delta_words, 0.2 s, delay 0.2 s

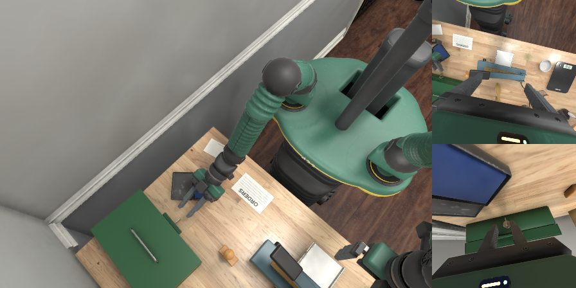R -99 1025 217, -61 56 -56, 67 0 -74, 32. L 315 689 6, 0 100 0, 72 0 -70, 110. Base. Camera 1086, 0 91 41, 100 0 0

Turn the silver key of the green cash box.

R left 15 down 14 near 23 tipaway 0 close 8 L right 0 B500500500
